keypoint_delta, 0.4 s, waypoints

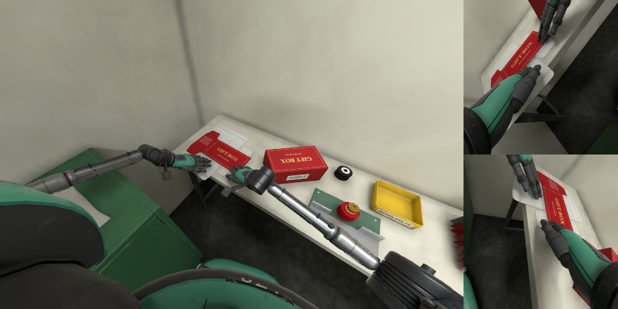R 31 577 313, 2 100 -6, -35 6 93, 31, tips 55 104 74, 27 144 97, 4 157 98, -17 145 97, -40 123 86. L -197 581 385, -5 100 -3, -83 -6 -56, 31, tips 55 -104 74, 27 -144 97, 3 -156 99, -17 -145 98, -40 -123 86. Base. Head 15 45. Camera 1354, -1 75 66, 100 2 0

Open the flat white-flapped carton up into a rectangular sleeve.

R487487475500499501504500492t500500500i499500501m503490511r500500500l500501499 L486509483505499503482500484t500500500i500499499m504510511r500500499l500499499 B500500500
